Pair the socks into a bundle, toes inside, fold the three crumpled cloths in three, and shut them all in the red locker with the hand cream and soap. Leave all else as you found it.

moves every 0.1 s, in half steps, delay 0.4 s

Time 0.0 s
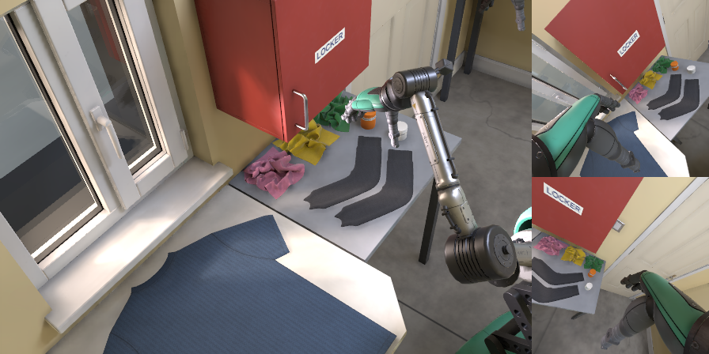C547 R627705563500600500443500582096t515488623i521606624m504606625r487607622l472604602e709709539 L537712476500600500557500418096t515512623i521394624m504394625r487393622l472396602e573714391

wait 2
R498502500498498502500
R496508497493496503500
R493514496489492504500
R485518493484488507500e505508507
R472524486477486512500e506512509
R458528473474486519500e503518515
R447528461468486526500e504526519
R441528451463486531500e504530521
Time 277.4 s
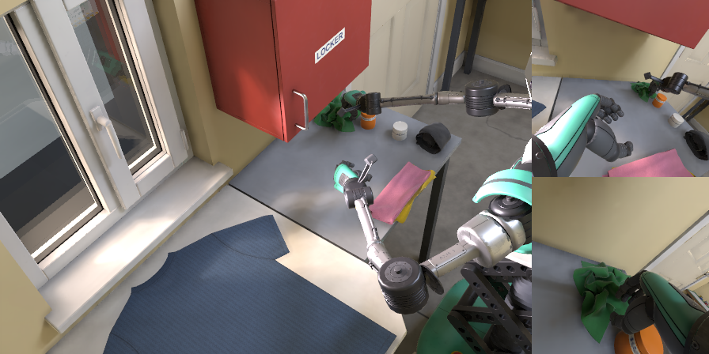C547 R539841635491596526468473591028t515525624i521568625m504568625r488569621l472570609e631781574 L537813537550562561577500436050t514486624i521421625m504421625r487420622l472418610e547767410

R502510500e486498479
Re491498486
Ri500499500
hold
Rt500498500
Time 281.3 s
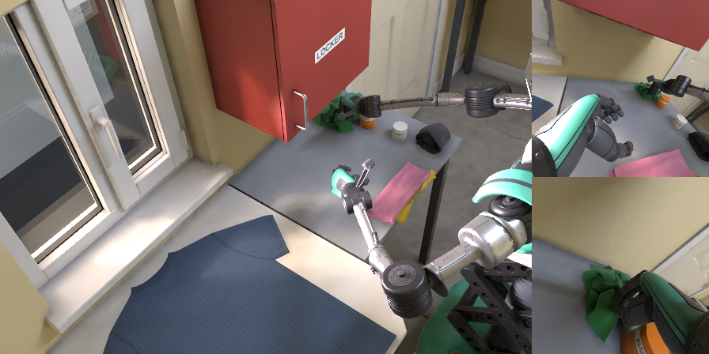C547 R536840631488596527461471587000t516542623i521556625m504557624r488553621l472555609e632781574 L534813533549561563579500439050t514486624i521421625m504421625r487420622l472418610e548766407

R472486437500478500500l500499500 L489500482502494498500
R477486440498484500500t500505498i500495498r500499500 L491500482502494498500
R485486444498490500500m500497499e498496502 L493500482
R491484443498494500500l500499500e499494504 L495498485500496500500
R499482445t500506498 L495498487502494498500
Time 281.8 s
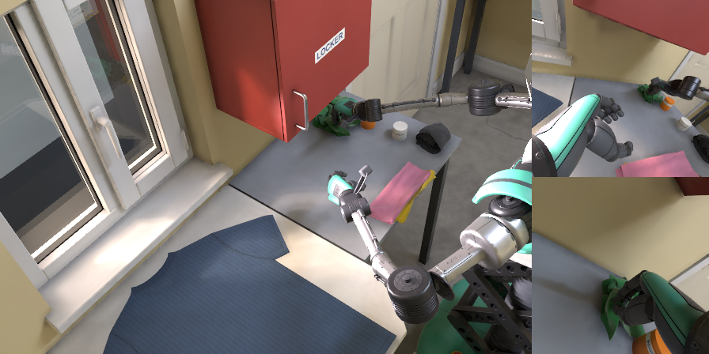C547 R528836616483596524444470577000t516542623i521557625m504557625r488552621l472554609e635782576 L531813528547560565581500442050t514486624i521421625m504421625r487420622l472418610e550765403

R505480446498498500500 L496498489502494498500
R512480449 L500500492502496498500
R520474453498500498500 L503500496502496498500
R529466457496502497500 L504500499502494498500
R535456458496508497500 L506498499502494498500
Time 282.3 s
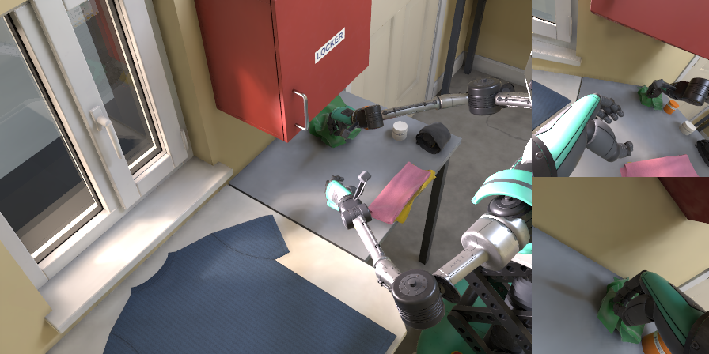C547 R525832601481596522438471573000t516542623i521556625m504556625r488551621l472553609e635782577 L529813523544558569584500446050t514486624i521421625m504421625r487420622l472418610e552763399

R539446457496512497500 L508496500502494498500
R539440457495514495500e502480511 L508494502502492498500
R540438461495516495500 L510494502502492498500
R540436465495516495500 L511494504504492499500
R537436469495516495500 L513492505504492499500
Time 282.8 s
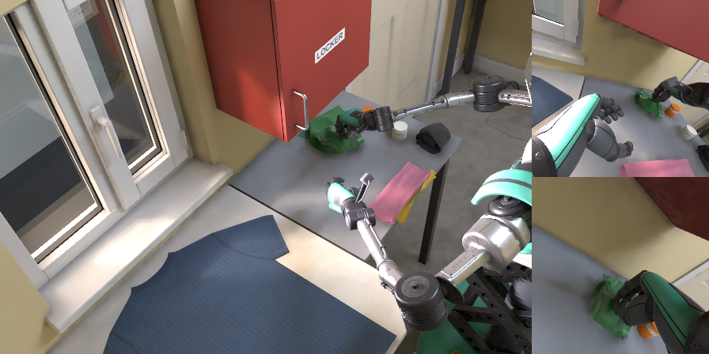C547 R532823588483596521441473576000t516542623i521556625m504556625r488551621l472553609e639782580 L530812523541556572587500450050t514486624i521421625m504421625r487420622l472418610e553763398

R535432470495516495500 L513492505505492497500
R534430472493516496500 L511490506505492497500
R532432474493516496500e484470497 L513490507504494499500
R527434479495516495500 L513490507504494499500
R522432482495516495500 L511492506504492499500
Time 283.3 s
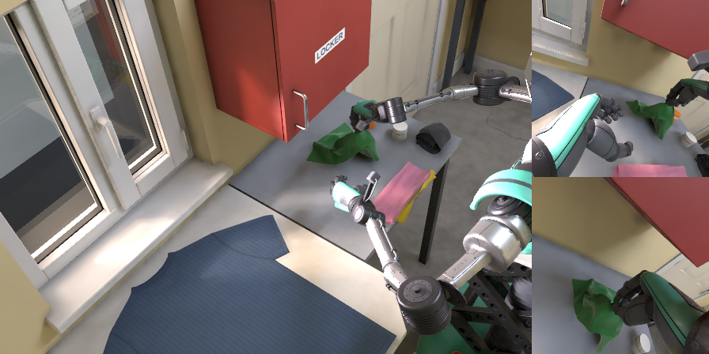C547 R543806578489598518451479585000t516542623i521556625m504556625r488551621l472553609e639777582 L532811524537553576590500457050t514486624i521421625m504421625r487420622l472418610e555765397

R517432485495514497500e479462494 L511494506502492498500
R512432490495514497500e485428503 L511492504502494498500
R510434492495514497500e493404507 L509492504504496499500
R509440494494512499500e497408504 L507492506504496499500
R507454493494508499500e500432500 L507496504
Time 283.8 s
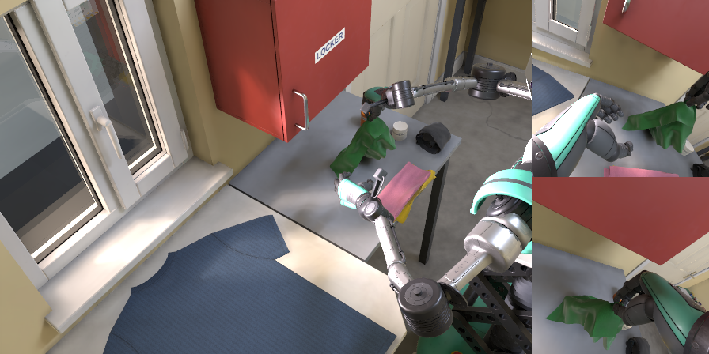C547 R550788572494599514464485592000t516542623i521556625m504556625r488551621l472553609e635771581 L535808526532549581593500463050t514486624i521421625m504421625r487420622l472418610e555767396

R505470497e500460498 L505498503e497496504
R502486498498502500500e500482498
Re500496500
hold
L500498500
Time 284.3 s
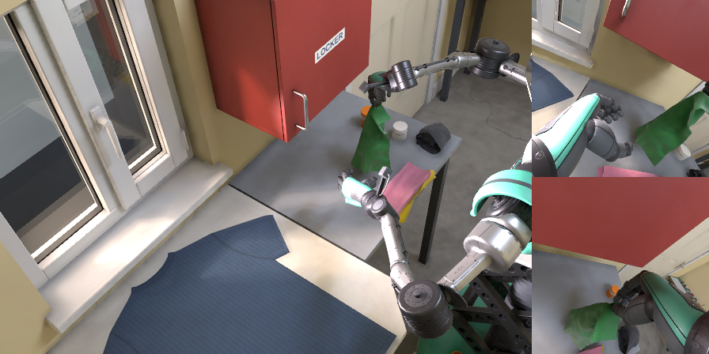C547 R553773570497599510473489596000t516542623i521556625m504556625r488551621l472553609e633751582 L537807527530547583594500466050t514486624i521421625m504421625r487420622l472418610e556768396

hold
hold
hold
hold
hold
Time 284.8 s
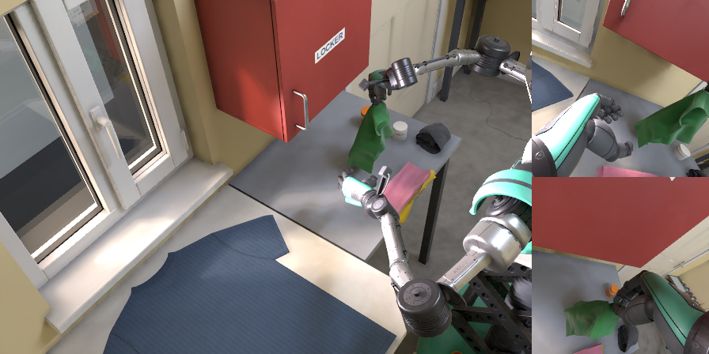C547 R553773569497599510473490596000t516542623i521556625m504556625r488551621l472553609e633749582 L537807527530547583594500466050t514486624i521421625m504421625r487420622l472418610e555768397

hold
hold
hold
hold
hold
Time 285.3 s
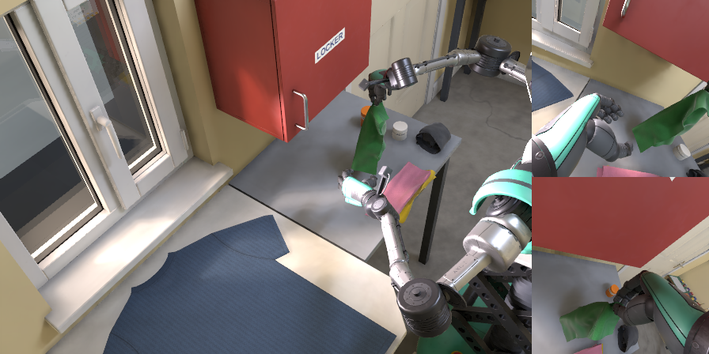C547 R553773569497599510473490596000t516542623i521556625m504556625r488551621l472553609e633749582 L537807527530547583594500466050t514486624i521421625m504421625r487420622l472418610e555768397

hold
hold
hold
hold
hold
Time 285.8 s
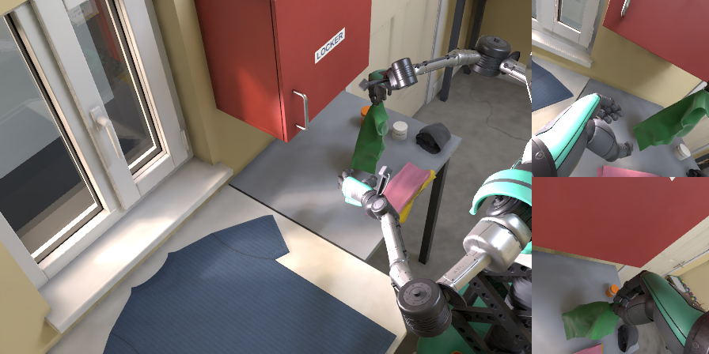C547 R553773569497599510473490596000t516542623i521556625m504556625r488551621l472553609e633749582 L537807527530547583594500466050t514486624i521421625m504421625r487420622l472418610e555768397

hold
hold
hold
hold
hold
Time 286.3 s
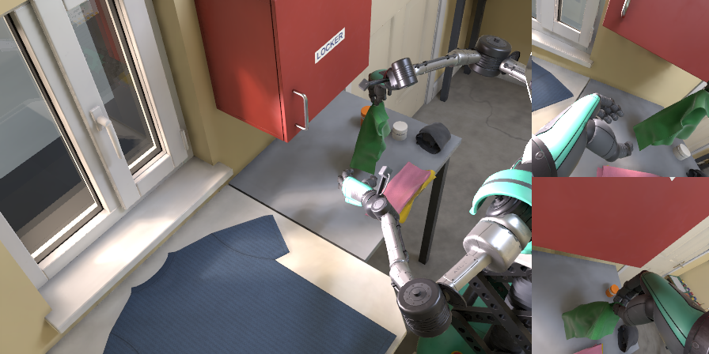C547 R553773569497599510473490596000t516542623i521556625m504556625r488551621l472553609e633749582 L537807527530547583594500466050t514486624i521421625m504421625r487420622l472418610e555768397

hold
hold
hold
hold
hold
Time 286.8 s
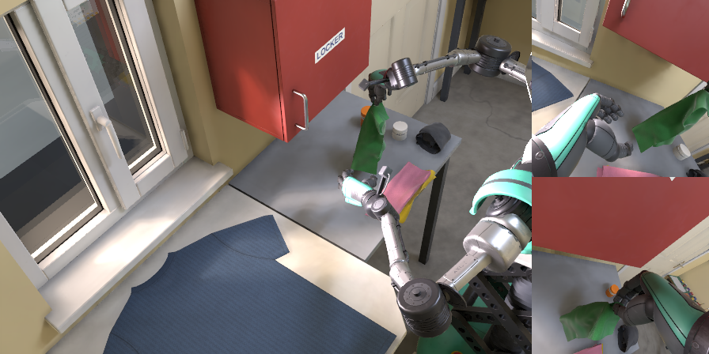C547 R553773569497599510473490596000t516542623i521556625m504556625r488551621l472553609e633749582 L537807527530547583594500466050t514486624i521421625m504421625r487420622l472418610e555768397

hold
hold
hold
hold
hold
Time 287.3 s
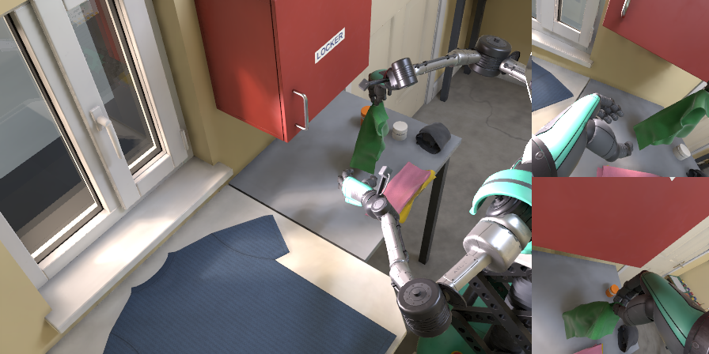C547 R553773569497599510473490596000t516542623i521556625m504556625r488551621l472553609e633749582 L537807527530547583594500466050t514486624i521421625m504421625r487420622l472418610e555768397

hold
hold
hold
hold
hold
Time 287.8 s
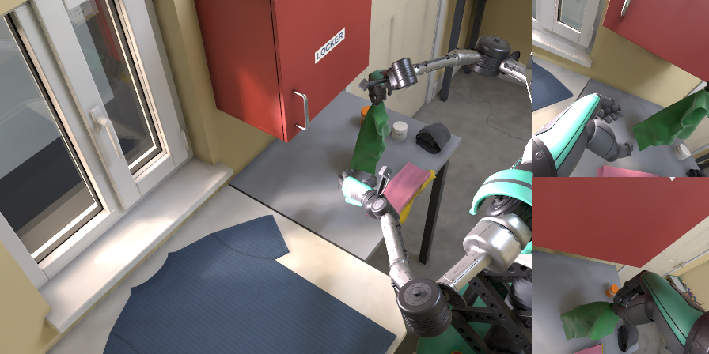C547 R553773569497599510473490596000t516542623i521556625m504556625r488551621l472553609e633749582 L537807527530547583594500466050t514486624i521421625m504421625r487420622l472418610e555768397

hold
hold
hold
hold
hold
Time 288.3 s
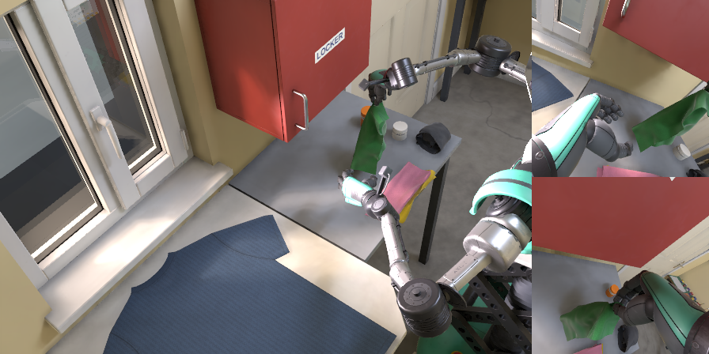C547 R553773569497599510473490596000t516542623i521556625m504556625r488551621l472553609e633749582 L537807527530547583594500466050t514486624i521421625m504421625r487420622l472418610e555768397

hold
hold
hold
hold
hold
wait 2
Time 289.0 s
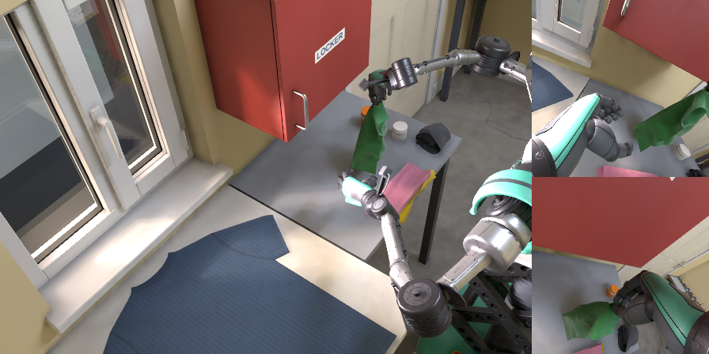C547 R553773569497599510473490596000t516542623i521556625m504556625r488551621l472553609e633749582 L537807527530547583594500466050t514486624i521421625m504421625r487420622l472418610e555768397

hold
hold
hold
L511498506497498504500t501500500m500501500r500501500l501501500
L522496515494496509500t501499500
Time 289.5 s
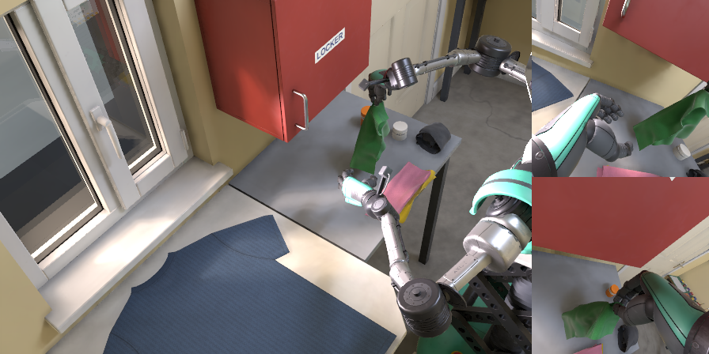C547 R553773569497599510473490596000t516542623i521556625m504556625r488551621l472553609e633749582 L537807527530547583594500466050t514486624i521421625m504421625r487420622l472418610e555768397

L530492522489496516500i500501500
L538492526486494520500i500501500r500501500
L543490529485494522500t500495500i500503500m500501500r500501500l500501500
L545490531483492523500t500498500i500501500r500502500l500500499
L544490533483492525500t500496500i500502500m500502500r500501500l500501500e477540563
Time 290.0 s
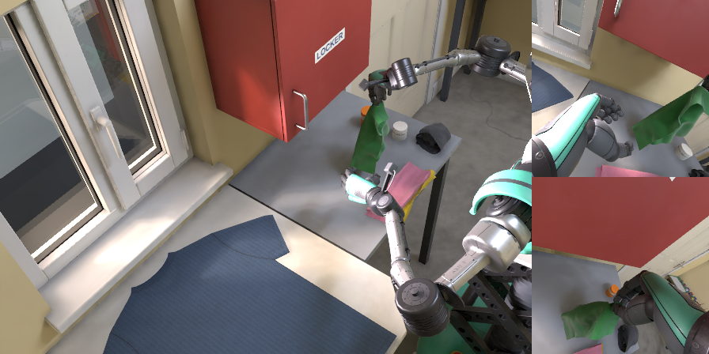C547 R553773569497599510473490596000t516542623i521556625m504556625r488551621l472553609e633749582 L540806529526551582595503468049t515485624i521421625m504421625r487421622l473419610e555769398

L544488533483492525500t500501500i500501500m500501500r500501500
L539486530483492525500m500501500r500501500l500501500
L535488528483492523500t500501500l500501500
L530488524485492523500
R500498500 L524488523487490524500l500501500
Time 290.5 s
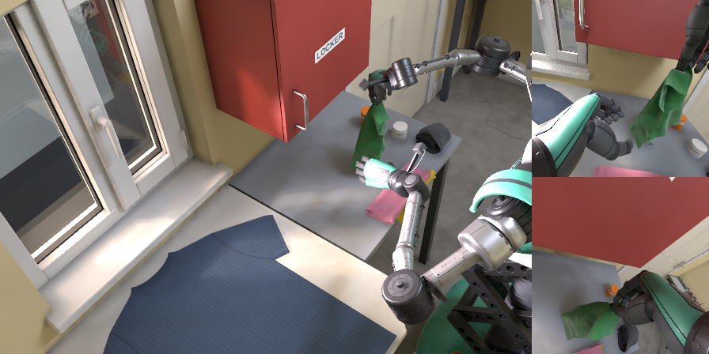C547 R553773569497599510473490596000t516542623i521556625m504556625r488551621l472553609e633749582 L551804537508566574594520473043t515482624i521424625m504423625r487422622l473420609e550778410

L522486521489490524500m500501500
L522482521491492527500
L521482518492492529500e498508569
L519482518494492529500r500501500e499504565
L519482518494492529500t500499500e504502562
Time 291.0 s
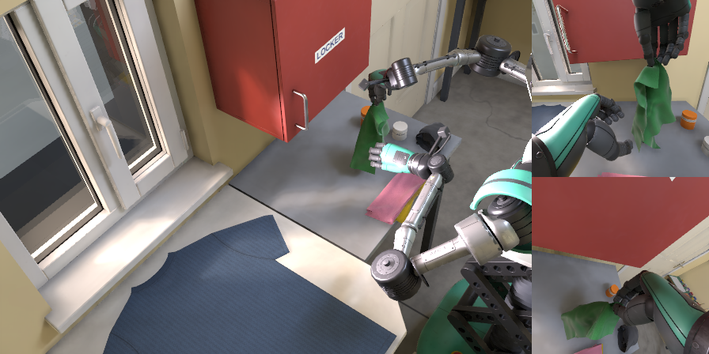C547 R553773570497599510473490596000t516542623i521556625m504556625r488551621l472553609e633748582 L559801543486575565590537476044t515483624i521424625m504423625r487423622l473421609e547788430

L519482516494492527500e506500560
L517482516494492527500
L515484515492492527500l500501500
L515482517492494529500i500501500
L515482517492494529500i500501500e512500543
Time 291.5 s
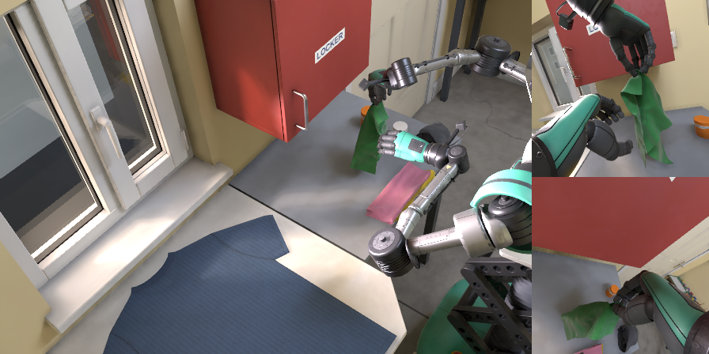C547 R553772570497599510473490596000t516542623i521556625m504556625r488551621l472553609e633749582 L563796548461572558578559480043t515482624i521424625m504424625r487424622l473422609e548790448

L513482519492494529500t500496500i500502500m500501500e517510538
L511482518492494531500t500499500i500501500r500501500e520514533
L509484518492494529500t500496500i500502500m500501500e519514526
L507486518493496525500t500501500i500499500e516512520
L505488513494498521500e514510513
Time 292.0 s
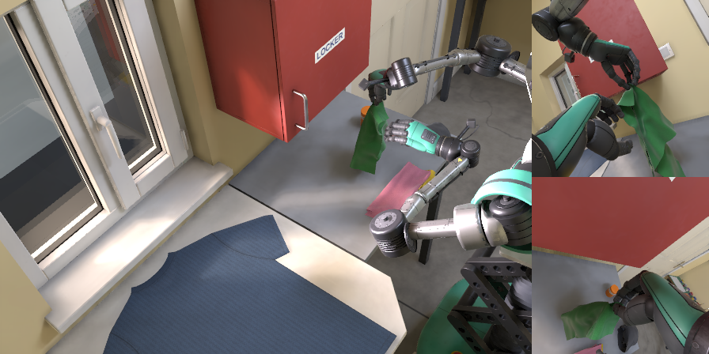C547 R553773570497599510473490596000t516542623i521556625m504556625r488551621l472553609e633748582 L567791552440562550562576480042t515482624i521425625m504424625r487424622l473422609e550790462

L504490509497498516500i500499500e509508508
L503494505498498508500e505504505
hold
hold
hold
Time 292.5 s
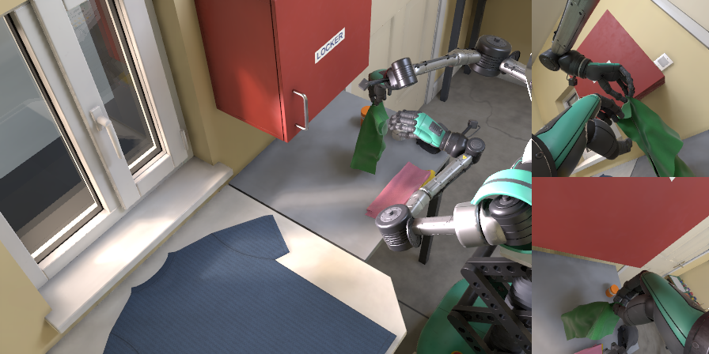C547 R553773570497599510473490596000t516542623i521556625m504556625r488551621l472553609e633748582 L568787556424549544543587477040t515480624i521425625m504425625r487425622l473422609e555793468

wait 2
L500500500506500509500t500499500i500501500r500501500l500502500e504512493
L500502502510500520500t500494500i500503500m500502500r500502500l500503500e509524486
L497502504515500527500t500499500i500501500m500501500e514530480
L495502505516500530500t500495500i500503500m500502500r500502500l500502500e517532479
L493502507518500532500t500501500m500502500e514528480
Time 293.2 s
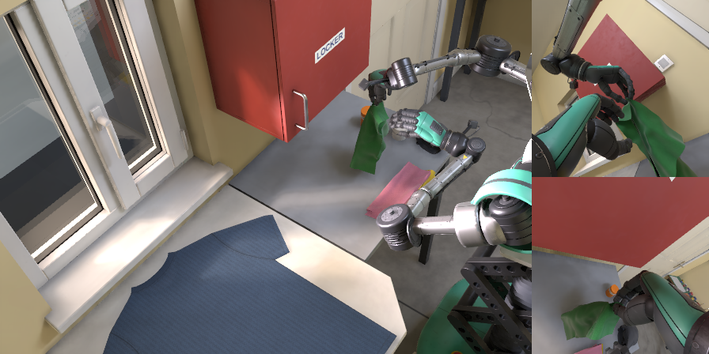C547 R553773570497599510473490596000t516542623i521556625m504556625r488551621l472553609e633748582 L568786556423546543541589478040t515481624i521425625m504425625r487425622l473422609e556794469

L493502507516500530500t500497500m500501500r500502500l500502500e511520486
L490500508512500523500t499500500i500501500m500502500e505508495
L488498510509500516500t500497500i500501500m500501500r500503500l500502500
L483496515t500493499i500504500m500502500r500502500
L478494518t500501500i500501500m500501500r500503500l500502500
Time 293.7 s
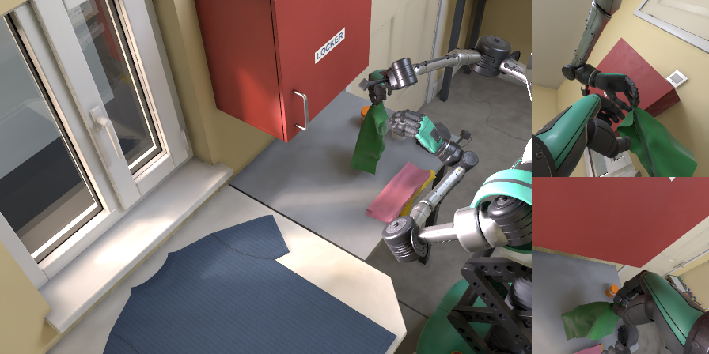C547 R553773569497599510473490596000t516542623i521556625m504556625r488551621l472553609e633749582 L567786558414518548516598491033t515477624i521429625m504428625r488428622l473426609e559801465

L476492516t500497500i500502500m500502500l500502500
L481492513t500500501i500502500r500502500l500502500
L488490508t500499500i500501500m499500500r500502500l500503500
L498488502t500495499i500504500m500502500r500503500l500504500
L502486498t500498500m500505500
